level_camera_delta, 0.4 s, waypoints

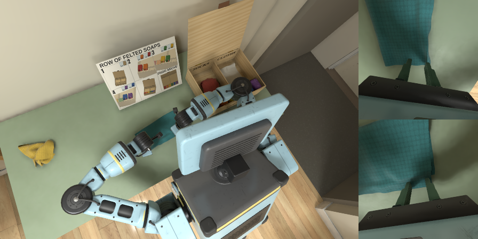R 106 1034 260, 0 100 0, 79 0 61, 36. L -81 1010 157, -3 100 5, 33 6 -94, 34. Base. Camera 1868, 10 95 30, 99 -10 0

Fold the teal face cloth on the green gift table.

R500503500500500500496 L500500500500500500500 B500500500
